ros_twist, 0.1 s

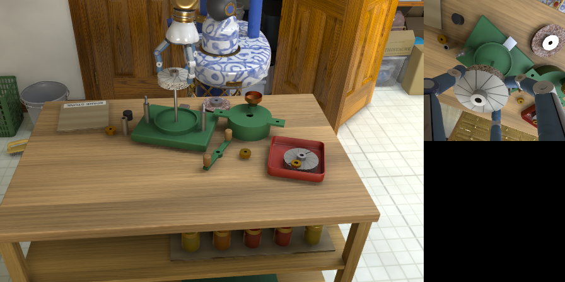R 484 -161 194, 9 -9 -99, 15 99 -7, 79, tips 0 -59 146, 22 15 143, -48 32 146. Base. Camera 1601 -176 761, -80 8 -59, 8 100 2

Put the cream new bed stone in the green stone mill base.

twist: {linear: {x: -0.001, y: 0.004, z: -0.154}, angular: {x: -0.13, y: -0.13, z: 0.08}}
gripper: {position: 0.063}
thumb: {thumb_x: 0.000, thumb_y: 0.000, thumb_z: 0.000}
index: {index_x: 0.000, index_y: 0.000, index_z: 0.000}
middle: {middle_x: 0.000, middle_y: 0.000, middle_z: 0.000}
cmd_vel: {linear: {x: 0.000, y: 0.000}, angular: {z: 0.00}}
